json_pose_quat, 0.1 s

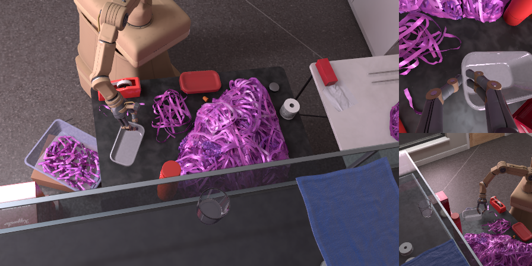R 379 -264 63, 56 18 -81, 47 -87 13, 2, tips 0 -10 122, 10 6 124, -10 6 124. Camera 914 -679 1445, -24 38 -89, 66 74 14
{"arm": {"position": [0.379, -0.264, 0.063], "rotation": [0.013, -0.917, -0.253, -0.310], "gripper": 0.002, "thumb": [0.000, -0.010, 0.122], "index": [0.010, 0.006, 0.124], "middle": [-0.010, 0.006, 0.124]}}

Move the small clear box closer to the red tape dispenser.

{"arm": {"position": [0.369, -0.262, 0.093], "rotation": [0.020, -0.910, -0.298, -0.288], "gripper": 0.006, "thumb": [0.000, -0.013, 0.122], "index": [0.010, 0.008, 0.123], "middle": [-0.010, 0.008, 0.123]}}
